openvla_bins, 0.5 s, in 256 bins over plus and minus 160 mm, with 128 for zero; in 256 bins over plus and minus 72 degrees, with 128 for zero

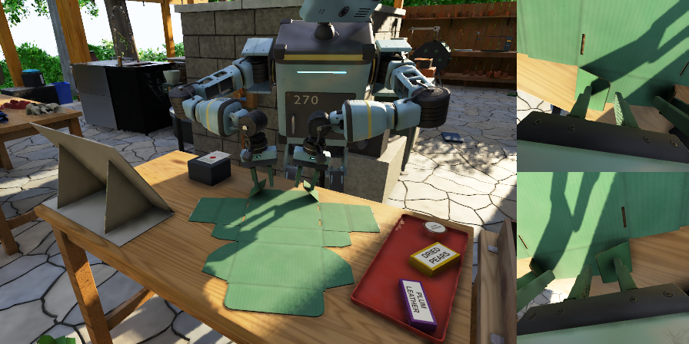R 19 38 1033, 17 90 40, -98 10 18, 40. L 153 42 1019, -14 89 44, -98 -18 5, 40. Base. Camera 511, -1 -91 -42

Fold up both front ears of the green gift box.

137 144 135 128 128 128 92 120 143 136 128 128 128 93 128 128 128
